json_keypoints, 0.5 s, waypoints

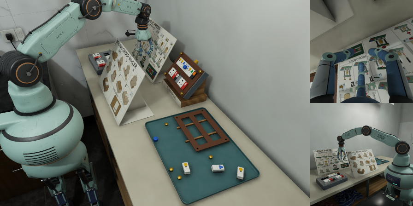R 343 -581 153, 0 1 -100, 65 -76 0, 41, tips 0 -28 146, 24 14 147, -25 14 147. Base. Camera -876 -252 792, 73 -24 -64, -32 -95 0
{"arm": {"points": [342.0, -582.3, 272.8, 322.8, -558.5, 152.9, 362.3, -604.3, 152.7], "thumb": [0.0, -28.1, 146.5], "index": [24.4, 14.3, 147.1], "middle": [-24.6, 14.3, 146.8]}, "base": [0.0, 0.0, 0.000]}

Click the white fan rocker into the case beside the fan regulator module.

{"arm": {"points": [340.9, -582.3, 272.9, 321.9, -558.7, 152.9, 361.2, -604.2, 152.8], "thumb": [0.0, -28.4, 147.0], "index": [24.5, 14.4, 147.0], "middle": [-24.7, 14.2, 146.8]}, "base": [-89.5, -9.1, 0.001]}
